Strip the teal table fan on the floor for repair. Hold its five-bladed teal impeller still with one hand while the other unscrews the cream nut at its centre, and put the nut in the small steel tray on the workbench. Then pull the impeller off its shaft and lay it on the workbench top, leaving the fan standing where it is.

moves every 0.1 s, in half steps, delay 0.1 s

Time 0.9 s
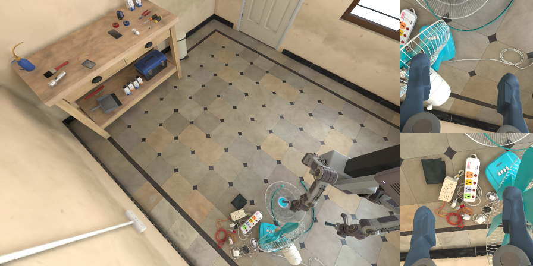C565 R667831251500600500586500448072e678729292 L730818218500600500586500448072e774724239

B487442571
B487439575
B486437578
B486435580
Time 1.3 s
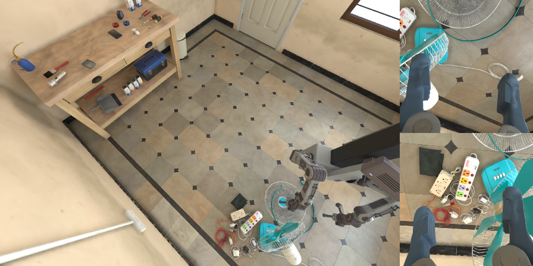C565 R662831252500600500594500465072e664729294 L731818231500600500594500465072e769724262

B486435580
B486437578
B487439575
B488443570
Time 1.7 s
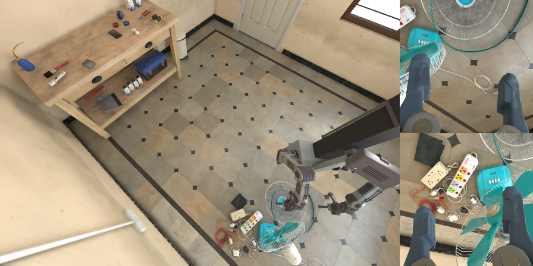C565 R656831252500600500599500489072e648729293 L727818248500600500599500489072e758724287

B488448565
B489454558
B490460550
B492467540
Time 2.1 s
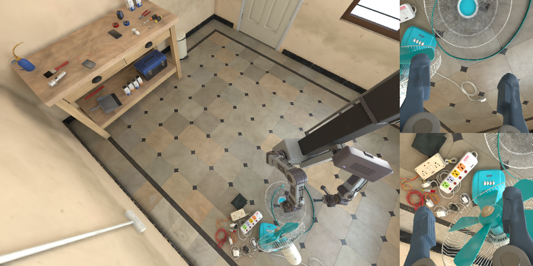C565 R650831250500600500599500510072e636729289 L721818261500600500599500510072e744724305

B494475531
B496484520
B497493510
hold
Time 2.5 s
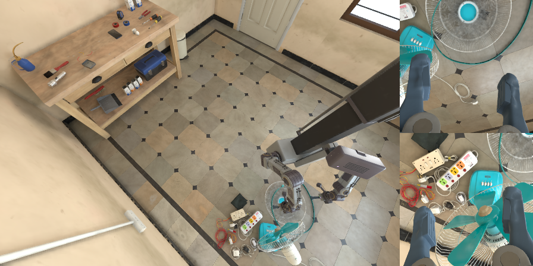C565 R648831248500600500598500519072e629729286 L718818266500600500598500519072e736724313

hold
hold
hold
hold
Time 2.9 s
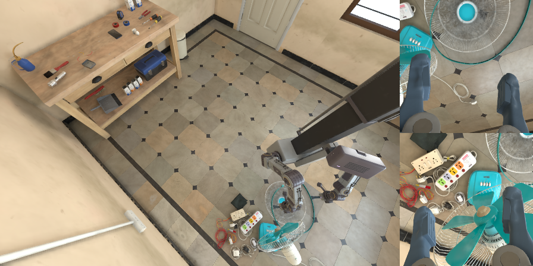C565 R649831249500600500598500519072e629729286 L719818266500600500598500519072e736724313

hold
hold
hold
hold
R500502500 L500502500
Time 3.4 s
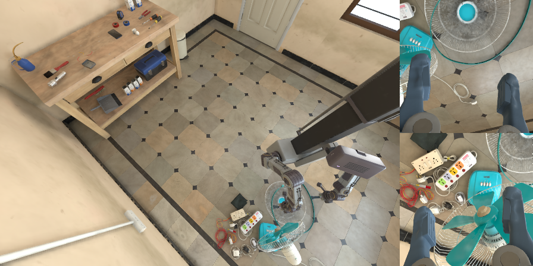C565 R649831249500600500598500519072e629729286 L719818266500600500598500519072e736724313

R500512500e500512500 L500512500e500512500
R500530500e500530500 L500530500e500530500
R500548500e500546500 L500548500e499546498
R500560500e502556495 L500560500e500554496
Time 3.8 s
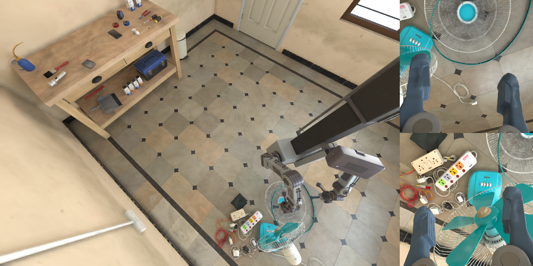C565 R649833249500600500598500519072e629731286 L719820266500600500598500519072e736726313

R500560500e502556495 L500560500e500554496
R500556500e501554497 L500556500e500552496
R500550500e500550500 L500550500e500550500
R500540500e498544505 L500540500e501546506
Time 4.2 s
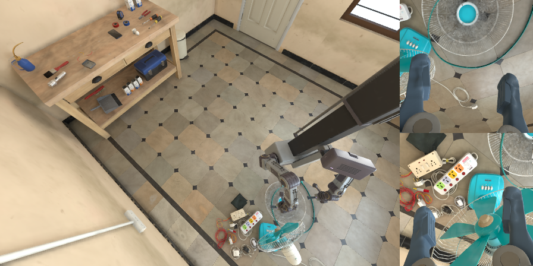C565 R649844249500600500598500519072e630741285 L719831266500600500598500519072e736736312

R500524500e497530508 L500524500e500532509
hold
L500502500
R500500500 L500500500
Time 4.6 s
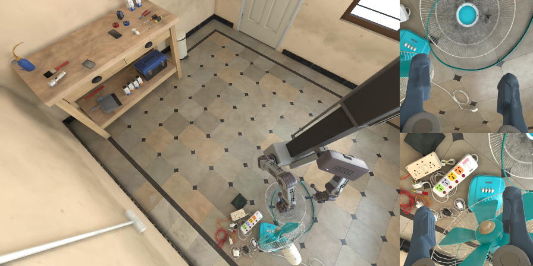C565 R649849249500600500598500519072e629747286 L719836266500600500598500519072e736742313

hold
hold
R501504497497504495500 L494506496502494508500
R502506495495506489500 L489510492503486516496
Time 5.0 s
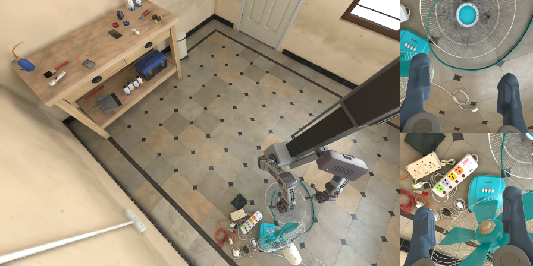C565 R649849249500600500598500519072e629747286 L719836266500600500598500519072e735742313

R504514489491510482500 L485516487505480524500
R504518485489514477500 L481518485508476530494
R506524484488516475500 L479520484509472533500
R506524484487518473500 L476520483509472536497
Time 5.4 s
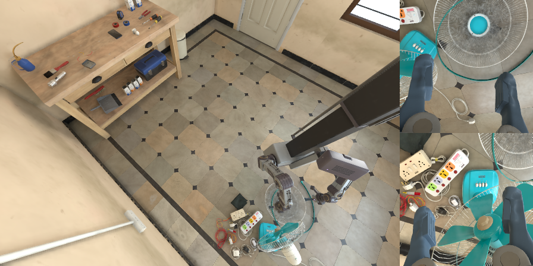C565 R650851247509599495599491513072e625748284 L716838264487599502595511529066e742745310

R506524484487516473500 L476520483508470534500
R506524484486516471500 L476520483508472534500
R503524483486516471500 L476520483508472534500
R503524483486518471500 L478520482508472534495
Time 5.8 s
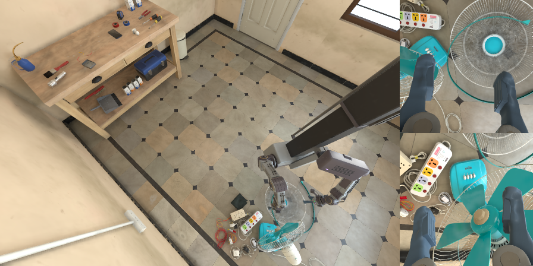C565 R651856244527595484596474504072e618751280 L711842261464593503582530548063e752752306

R503524483486518471500 L478518482508472534500
R506524484487516473500 L480518481509470536497
R506524484487516473500 L480518481509470536500
R506522484486516471500 L480518481509472536500
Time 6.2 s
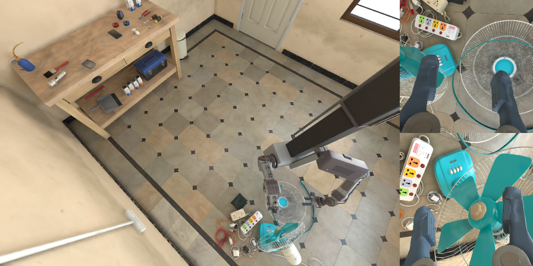C565 R651860241540587473590457497072e609757276 L707845258444583500564543564056e761761303

R503522483486518471500 L480518481508472534500
R503522483486518471500 L478518482508472534495
R503522483486518471500 L478518482508470534500
R503522483484516472500 L480518481506470535497
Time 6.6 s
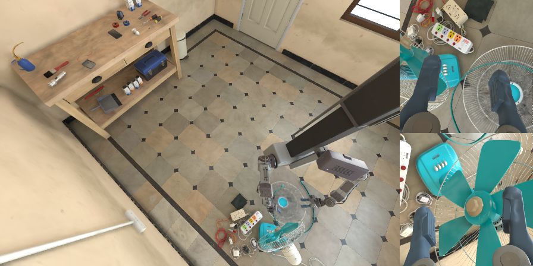C565 R652864238551577461581442491072e602766272 L703849254429570493542551576051e768771301

R503522483485516474500 L481518480508470534500
R503522483487516473500 L481518480508472534500
R503522483486516471500 L480518481509472536500
R503522483486518471500 L479516479507472537495
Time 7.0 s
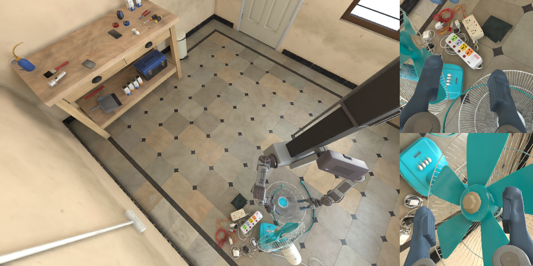C565 R653868235558564450569428489072e595777269 L700852250418554482516553583049e773782300

R500522482486518471500 L481518480508470534500
R501522484486516471500 L481518480508470534497
R501522484486516471500 L481516480508470534500
R501522484486516471500 L481516480506472535500
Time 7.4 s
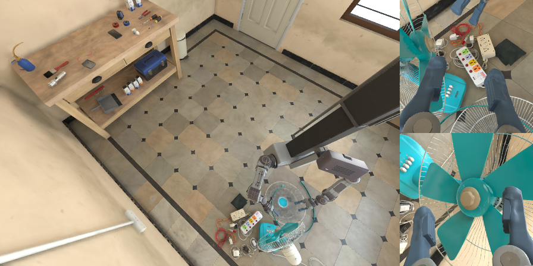C565 R653872232562549439554417489072e591792268 L697855247413537469490549587042e775794300

R503520483484516472500 L481518480506472535500
R503520483484516472500 L481518480509472536495
R504520485486516471500 L481518480509470536500
R502522486486518471500 L481518480508470534497
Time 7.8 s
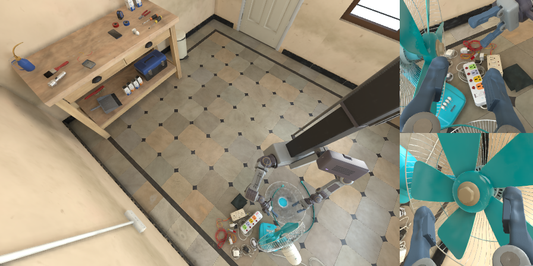C565 R653876228562533429539408492072e591807268 L693858243413520455465539585037e775807300

R502522486486518471500 L481518480508470534500
R504522485485516469500e520588523 L481518480508472534500
R504520485485516469500e518588531 L481518480508472534500
R502520486484516472500e519588540 L481516480506472535495
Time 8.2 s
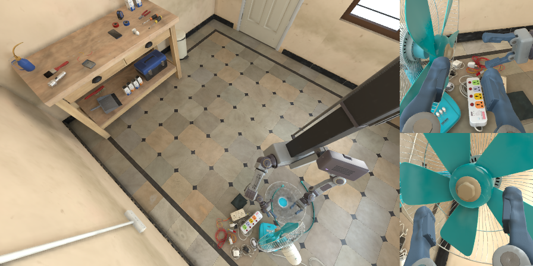C565 R653880225558516420521402496072e594821270 L691862239420505440443525578034e771819301

R502520486484518472500e524586544 L482516482507470537500
R502522486486518471500e530584548 L482518482509470536497
R502520486486516471500e538580550 L482518482508470534500
R500520487487516473500e542572551 L484518481507472532500
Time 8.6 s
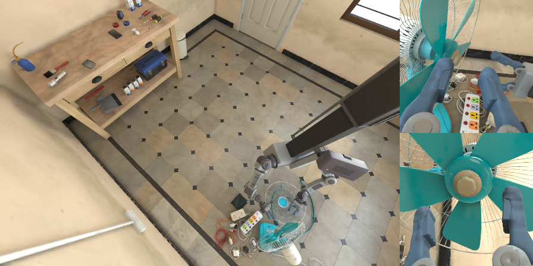C565 R653884223551499414504400504072e598837278 L688865236432493427427508568027e764832302

R501516488489512478500e542560546 L485514483505476529500
R501514493492510484500e536544538 L489512487505480524500
L492506493
hold
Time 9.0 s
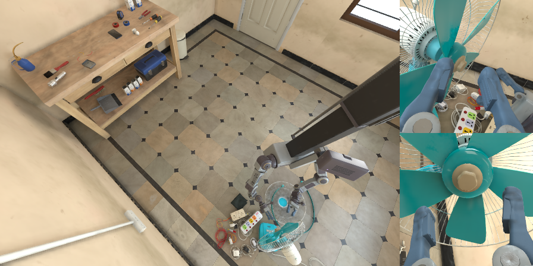C565 R653887221544488411493401510072e605848286 L686867233444486419419493558027e755841305

hold
hold
hold
R500500500520494459500e490508516 L499498494
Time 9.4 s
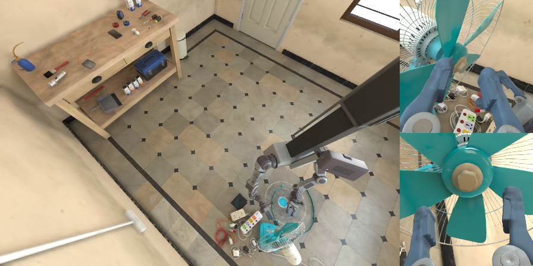C565 R653887221543487411492401511072e606849287 L686868233446485417417491556027e753843305

R500500500540488418500 L503496488
R498500501553484390500 L506496479
R500500500554482382500e488512521 L507496474
R500500500556482382500 L508494467
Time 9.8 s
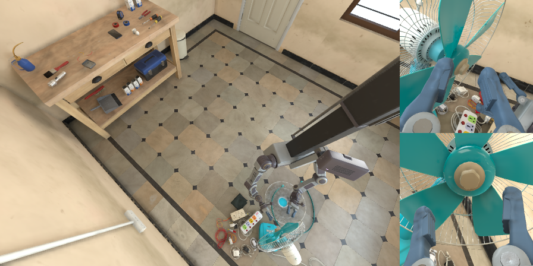C565 R653887221543487410454412491072e604850289 L686867231446485417417491556027e753842304

R499500498554484387496 L509494464500500500503
R502498495540488414500 L508494463
R505498487526492443491 L506494462
R507498479518494460500 L504494462
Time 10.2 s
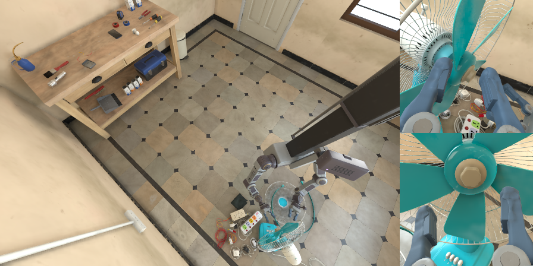C565 R653887220542487410412471463067e602852292 L687866224446484417418491556030e751841303

R509496473517494463493 L499494467
R508496471519494462500 L493494472
R508496471519494462493 L491496478
R508498471519494462500 L489496483
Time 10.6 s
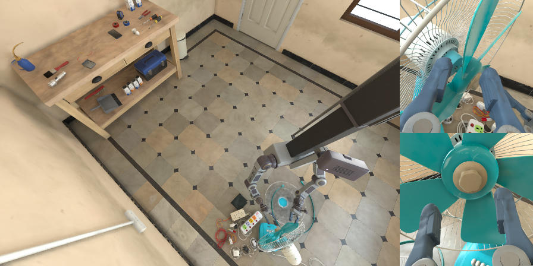C565 R655886216543487411410497457055e605852292 L687865218446484417418491556030e748841301

R508498471519494462493 L489498483
R508498471519494462500 L489498483
R508496471519494462495 L489498483
R507496470518496464500 L489496483
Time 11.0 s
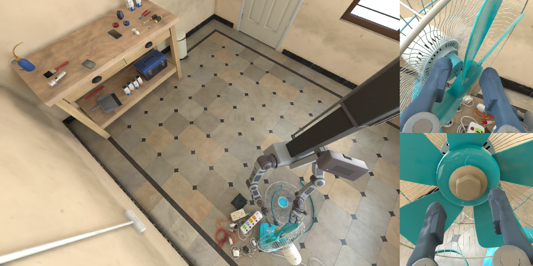C565 R656886210543487411414524455044e608852291 L685865215446484417417491556030e745841299

R510496471516496468500 L489496483
R513496472512498474500 L489496483
R514496473508498480500 L490498485
R512496474508498485500 L491498486
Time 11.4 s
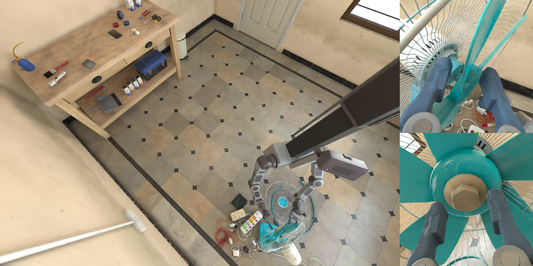C565 R658885205543487410421544456042e613853290 L683864212446485417417491556030e741841298

R511498477507498488500 L492498488
R507498483
R503500492503500496500
R502500495502500499497
